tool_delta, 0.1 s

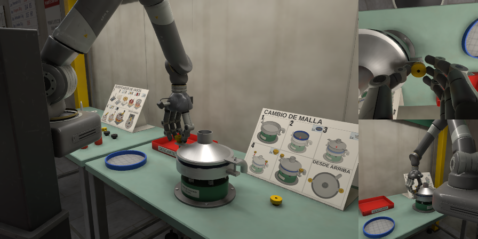R -4 346 1075, 0 100 0, -61 0 79, 33, tips 0 -29 176, 30 24 178, 0 28 178, -30 24 178. Base. Camera 542, 0 25 97, 100 2 0

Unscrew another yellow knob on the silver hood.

R500501500500500453498i500501500r500501500 B500500500
